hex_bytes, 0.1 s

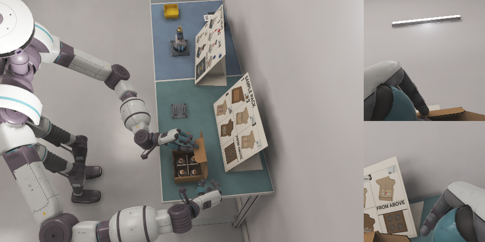R 119 1232 460, 2 61 79, 100 5 -6, 6, tips 21 39 153, 24 77 155, 9 54 92. L 57 1217 625, 90 26 -34, -34 92 -21, 0, tips 22 -47 152, 24 -76 156, 9 -54 84. Base. Camera 1393, 0 84 54, 100 0 0

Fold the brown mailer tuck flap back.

800800800800800800F208008008008008008008008008007FD7E27EA7A27F87C2ECD80081A802800800800800800800800800800
